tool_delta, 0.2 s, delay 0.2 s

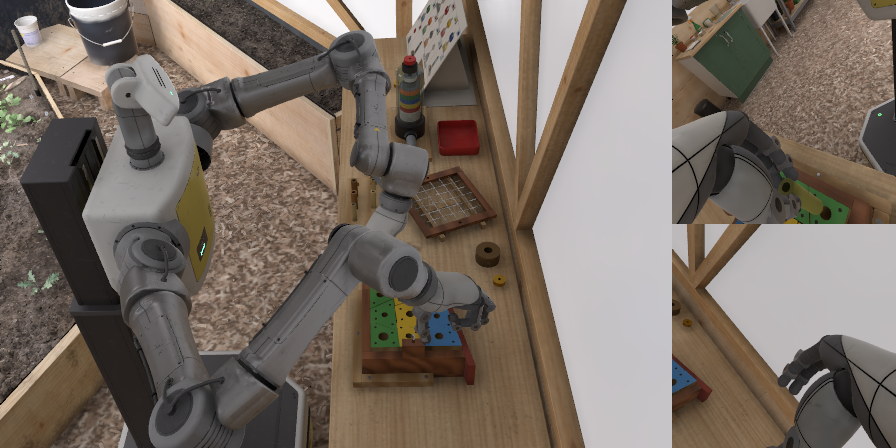R 114 926 730, 0 100 0, 95 0 32, 66, tips 12 10 134, 25 92 135, 7 92 135, -11 43 71. L 5 1088 1018, 5 99 9, 59 -10 80, 12, tips 16 -35 134, 26 -64 135, 7 -64 135, -11 -46 60. Base. Camera 1268, -5 69 73, 100 7 0

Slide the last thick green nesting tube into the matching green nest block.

R500500500500500500501t500500500m500500500r500500500 L443422491497499499488t499490497i499506498m500505498r500500500 B500500500
